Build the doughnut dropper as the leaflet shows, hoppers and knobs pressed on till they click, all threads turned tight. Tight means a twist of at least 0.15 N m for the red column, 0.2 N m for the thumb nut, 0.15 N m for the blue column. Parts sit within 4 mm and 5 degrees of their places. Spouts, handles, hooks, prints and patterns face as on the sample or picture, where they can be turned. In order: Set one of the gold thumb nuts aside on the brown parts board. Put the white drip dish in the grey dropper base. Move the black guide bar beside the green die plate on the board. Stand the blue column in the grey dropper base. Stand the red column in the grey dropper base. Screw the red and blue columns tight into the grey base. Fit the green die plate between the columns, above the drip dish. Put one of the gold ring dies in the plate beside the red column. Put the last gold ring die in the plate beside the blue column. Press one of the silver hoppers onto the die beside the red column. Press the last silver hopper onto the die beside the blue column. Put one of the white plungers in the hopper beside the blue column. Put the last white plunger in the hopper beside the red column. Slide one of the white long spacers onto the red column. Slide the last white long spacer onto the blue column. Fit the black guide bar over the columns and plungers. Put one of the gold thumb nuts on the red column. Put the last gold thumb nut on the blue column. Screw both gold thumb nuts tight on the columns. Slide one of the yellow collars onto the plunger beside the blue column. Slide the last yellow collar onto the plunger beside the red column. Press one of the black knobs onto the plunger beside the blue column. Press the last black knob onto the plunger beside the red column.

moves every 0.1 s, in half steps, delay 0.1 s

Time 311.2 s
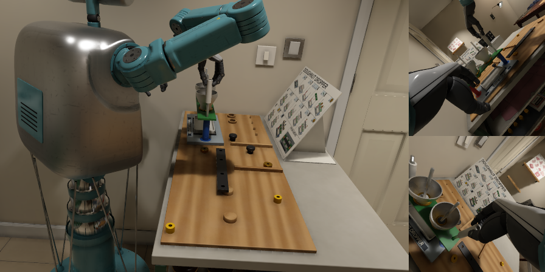C524 R508570525500600497596501529011t515534624i521559625m504560626e528511462 L454595575541591490412542522055t515488625i521419626m504418625e367613574

R500550498t501514495e508520513
R500540500t500513496i500495498e506518513
R500526500
R500516500
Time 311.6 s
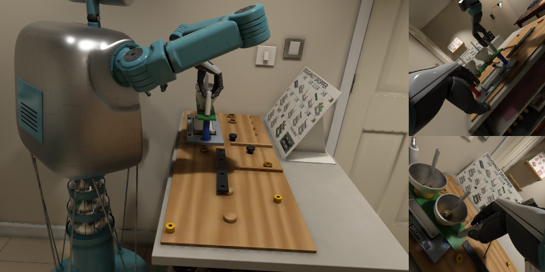C524 R508580525500600497596501529011t515534624i521559625m504560626e530515466 L454595575541591490412542522055t515488625i521419626m504418625e367613574

hold
R500502500
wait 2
Rt500506498i500497499m500496498
Rt501500500i500500501m500499500
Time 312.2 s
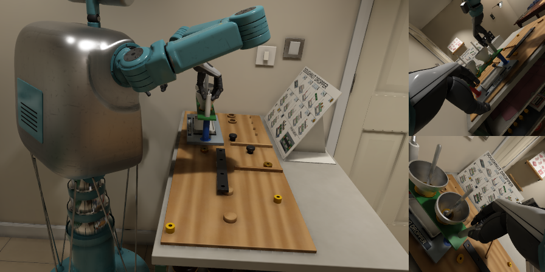C524 R508582525500600497596500529011t515534624i521559625m504560626e531516466 L454594575541591490412542522055t515488625i521419626m504418625e368613574

R500498500t500499500i500501500m500501500
Rt500499500i500502500m500502500
Rt500498500i500502500m500503500
Rt500498500i500503500m500503500
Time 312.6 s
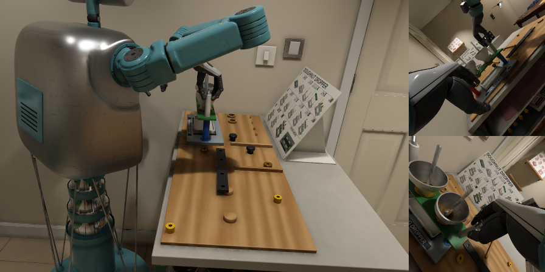C524 R508581525500600497596500529015t515531625i522561625m504562626e530516466 L454595575541591490412542522055t515488625i521419626m504418625e368613574

Rt500492500i500509500m500508500
Ri500508500
hold
hold
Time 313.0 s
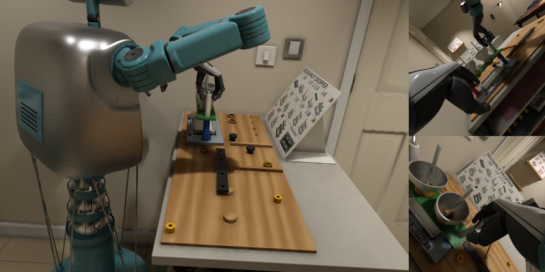C524 R508581525500600497596500529030t515525625i522569625m504569626e530515466 L454595575541591490412542522055t515488625i521419626m504418625e368613574

R500486500
R500470500t500494499i499506500m500506499
R504444499t500490499i499510500m500510499
R511426495500498500500t500490500m500509500
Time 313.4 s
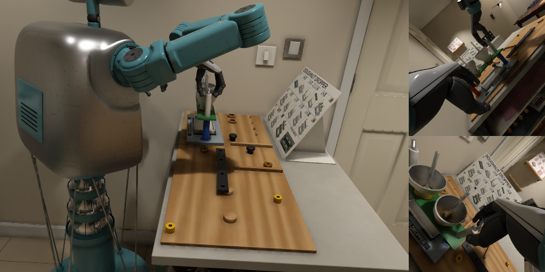C524 R508575525500600497596500529041t515519624i521575625m504575625e530513464 L454595575541591490412542522055t515488625i521419626m504418625e368613574

R520432489500492500500
R528452484500484500500
R530476486500474502500
R526492487500466502500e507528436
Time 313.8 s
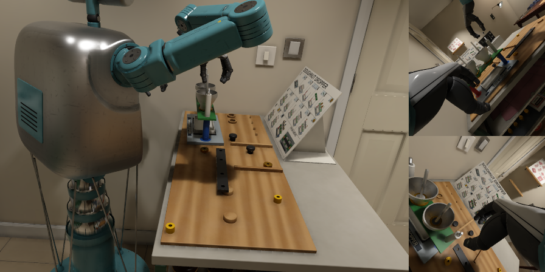C524 R514564523500600497592501540052t515513624i521580625m504580626e530514452 L454594575541591490412542522055t515488625i521419626m504418625e367613574

R524502489500462500500e505530434
R526508487500462500500
R528514486500462502500
R532516484500462502500
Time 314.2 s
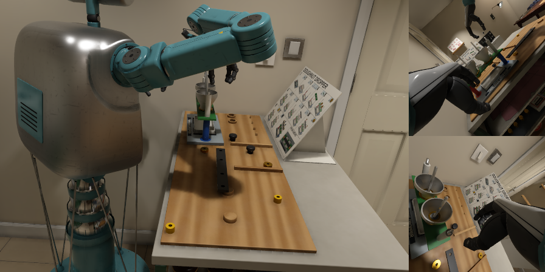C524 R518565520500600497579502561052t515513624i521580625m504580626e530519442 L454594575541591490412542522055t515488625i521419626m504418625e367613574

R534520485500462500500
R533524482500462500500
R535524483500462502500
R535524483500462502500
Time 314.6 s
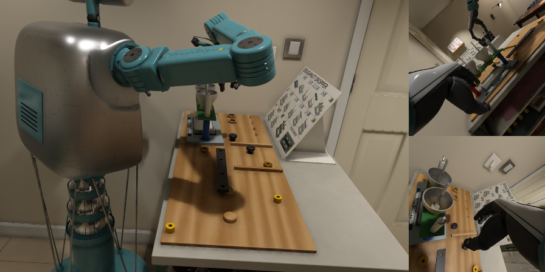C524 R526570516500600497556503583052t515513624i521580625m504580626e529532426 L454594575541591490412542522055t515488625i521419626m504418625e367613574

R533524482500462500500
R529524480500462500500
R527526479500462502500
R523526481500462502500
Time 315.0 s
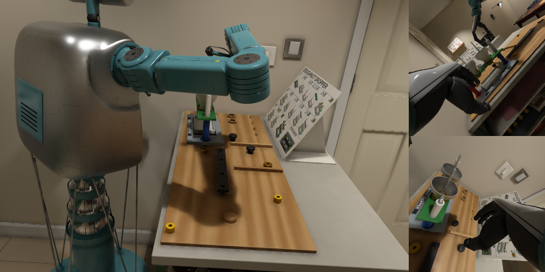C524 R532575513500600497534503594052t515513624i521580625m504580626e527538420 L454594575541591490412542522055t515488625i521419626m504418625e367613574

R521524481498462500500
R519524478498462500500
R515524478500462502500
R511526477500462502500
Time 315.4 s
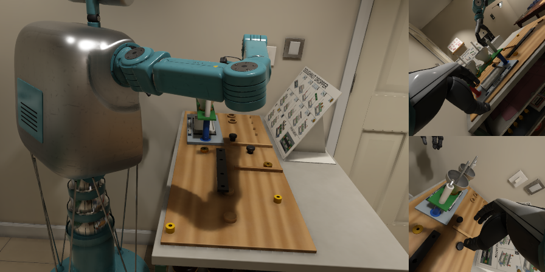C524 R537581508499600497503503600052t515513624i521580625m504580626e524542416 L454594575541591490412542522055t515488625i521419626m504418625e367613574

R509524477500462500500
R507524475500462500500
R504524474500462502500
R500526474500462502500
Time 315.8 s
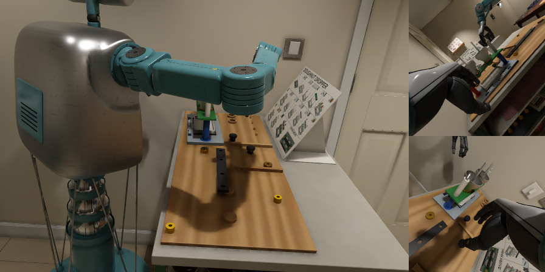C524 R538586503499600497475503597052t515513624i521580625m504580626e524543415 L454594575541591490412542522055t515488625i521419626m504418625e367613574

R497524475500462500500
R496524473500462500500
R492524473498462502500
R490526472498462502500
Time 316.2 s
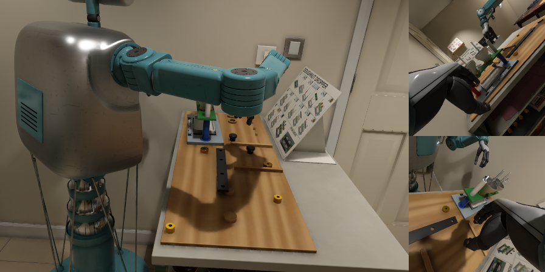C524 R538591498500600497452503588052t515513624i521580625m504580626e524544415 L454594575541591490412542522055t515488625i521419626m504418625e367613574

R486524472500462502500
R482524469500462502500
R480524469500462500500
R478526469500462500500
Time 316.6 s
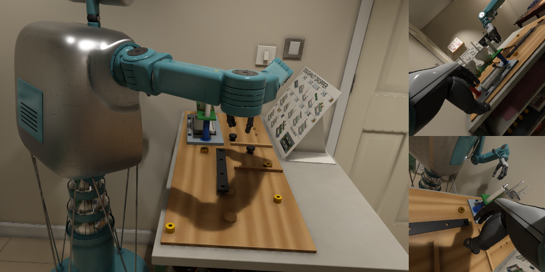C524 R534597490500600496427502568052t515513624i521580625m504580626e524545415 L454594575541591490412542522055t515488625i521419626m504418625e367613574

R478524469500462502500
R478524469498462502500
R478524469498464502500
R476526468500464502500
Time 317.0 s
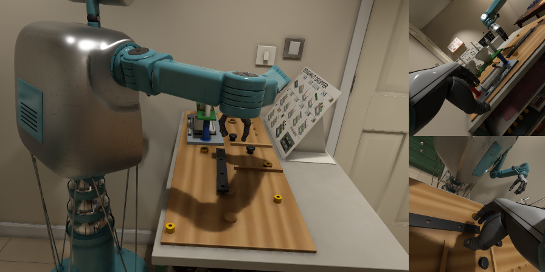C524 R529602484500600496411502545052t515513624i521580625m504580626e524546415 L454595575541591490412542522055t515488625i521419626m504418625e367613574

R476524468500462502500
R476524468500462502500
R478524471500462502500
R479528473500464502500
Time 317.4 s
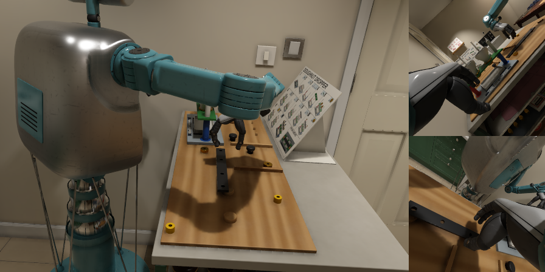C524 R524607477500600496402500518052t515513624i521580625m504580626e523547414 L454595575541591490412542522055t515488625i521419626m504418625e367613574

R483534477498472500500
R486538482498480500500
R493536491500490500500
R498532498
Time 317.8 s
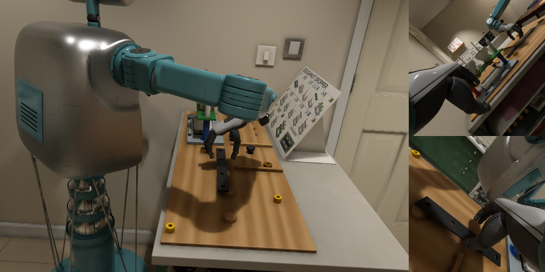C524 R521615473500600496400500502052t515513624i521580625m504580626e524547415 L454594575541591490412542522055t515488625i521419626m504418625e367613574

R500518500
R500506500500500500500
hold
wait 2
R500512500
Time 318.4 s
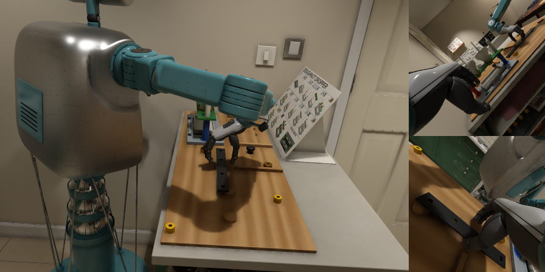C524 R521617473500600496400500502052t515513624i521580625m504580626e524548416 L454594575541591490412542522055t515488625i521419626m504418625e367613574

R500524500
R500528500
R500526500
R500516500
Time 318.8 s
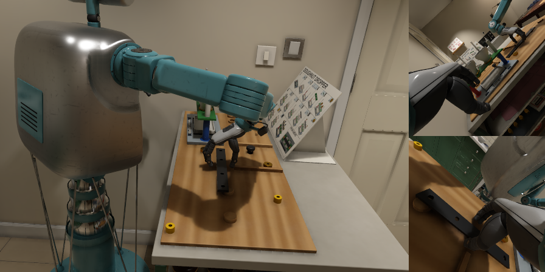C524 R521621473500600496400500502052t515513624i521580625m504580626e525548417 L454595575541591490412542522055t515488625i521419626m504418625e367613574

R500506500
hold
hold
Rt500507500i500495500m500495500
hold
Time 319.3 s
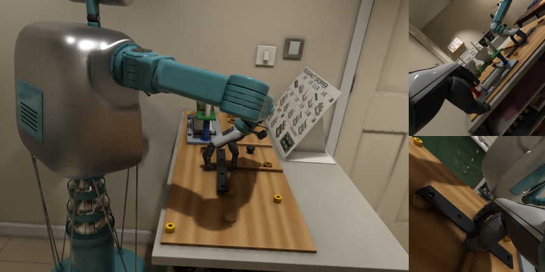C524 R521623473500600496400500502051t515514624i521579625m504579626e525549417 L454595575541591490412542522055t515488625i521419626m504418625e367613574

Rm500495500
Rt500505500i500495500m500494500
Rt500504500m500494500
Rt500504500i500496500m500494500
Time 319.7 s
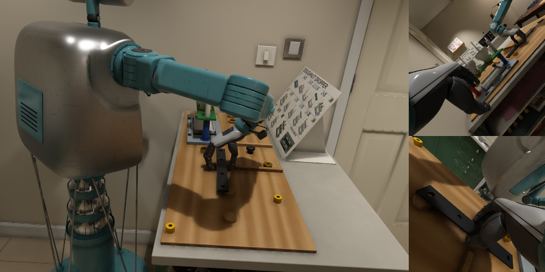C524 R521623473500600496400500502038t515520625i521574625m504573626e525549417 L454595575541591490412542522055t515488625i521419626m504418625e367613574

Rt500504500i500496500m500494500
Rt500505500i500496500m500494500
Rt500505500i500496500m500494500
Rt500500499i500496500m500500499
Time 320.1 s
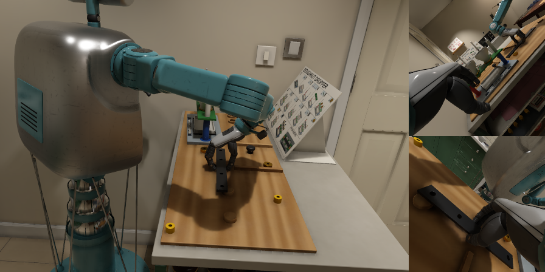C524 R521623473500600496400500502030t515523625i521568625m504567626e525549417 L454594575541591490412542522055t515488625i521419626m504418625e367613574

Ri500496500
Rt501509498i500497499m500495498
Rt502522495i500490497m501491498
Rt503533489i500484494m501488496
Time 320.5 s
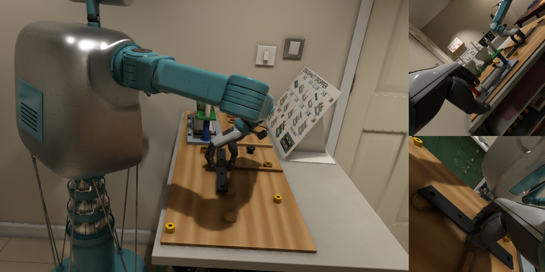C524 R521623473500600496400500502028t515523624i521567625m504566625e525549417 L454595575541591490412542522055t515488625i521419626m504418625e367613574

R500492500t503534488i500481493m501487495
R500480500i499481493
R500458502m500486495
R501430506
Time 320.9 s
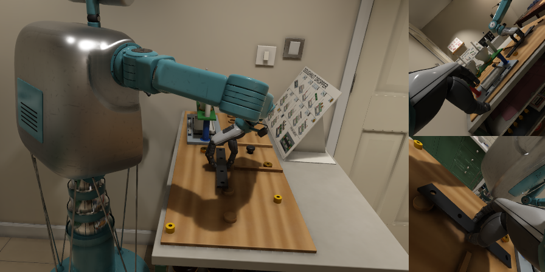C524 R521620473500600496400500502026t515525624i521566625m505566626e525548417 L454595575541591490412542522055t515488625i521419626m504418625e367613574

R502412514
R504408527
R508410545
R510416562500498500500
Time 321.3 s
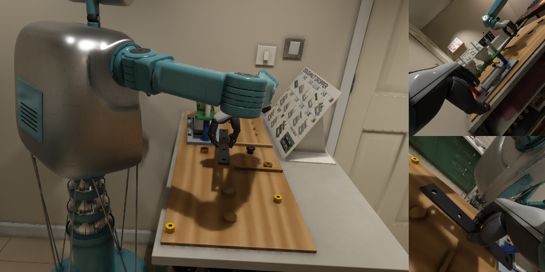C524 R522602477500600496400500502026t515525624i520566625m504566626e524546416 L454594575541591490412542522055t515488625i521419626m504418625e367613574

R512424576e537470568
R514434587502498502500
R514440593502498500500
R509444594502498500500
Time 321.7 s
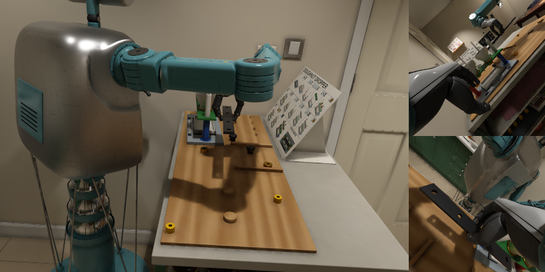C524 R525585497500600496400500500026t515525624i520566625m504566626e533539435 L454595575541591490412542522054t515488625i521419626m504418625e368613574

R503442593502496500500
R497442594
R489442593e506464592
R482442590502498498500e496460588
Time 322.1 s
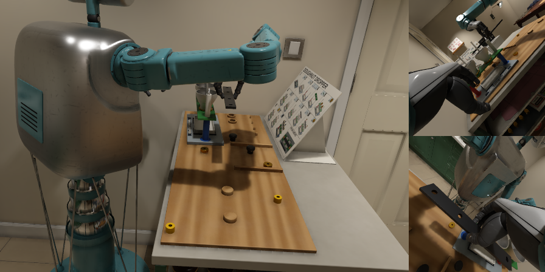C524 R525574515499600497400499498026t515525624i520566625m504566626e536535450 L454595575541591490412542522054t515488625i521419626m504418625e368613574

R472440587e490464585
R464442586502498500500e484466587
R460444585502498500500e478470586
R456442583502498500500e471466583
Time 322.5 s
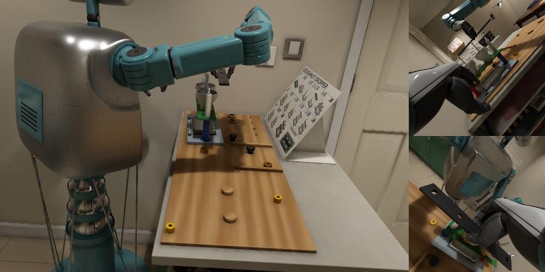C524 R517559536500600498400500497026t515525624i520566625m504566626e533525474 L454595575541591490412542522055t515488625i521419626m504418625e368613574

R453448580502498500500
R453458580504496499500
R463488566
R476526543
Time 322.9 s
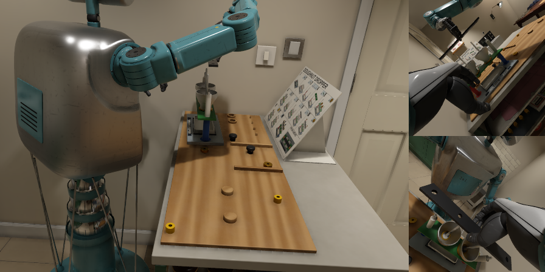C524 R507551552500600499400500494026t515525624i520566625m504566626e525521491 L454595575541591490412542522055t515488625i521419626m504418625e367613574

R489546521e500518512
R495542507e506516503
R498528502e506512497
Re503502496
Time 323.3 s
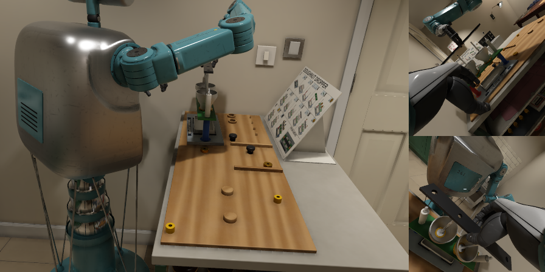C524 R506559555500600499400500494026t515525624i520566625m504566626e525523492 L454595575541591490412542522054t515488625i521419626m504418625e368613574

hold
hold
Rt502533488i500482494m501486494
hold
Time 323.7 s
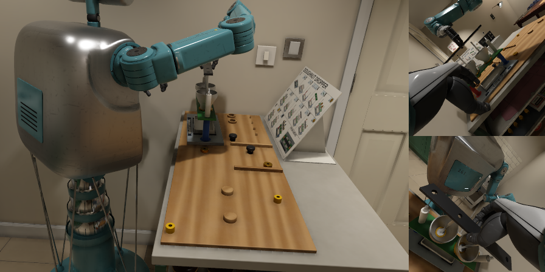C524 R506560555500600500400500495026t515525624i520566625m504566626e526524492 L454595575541591490412542522055t515488625i521419626m504418625e367613574

hold
R502500498502498500500
R503502496504496501500
R503502496504494501500
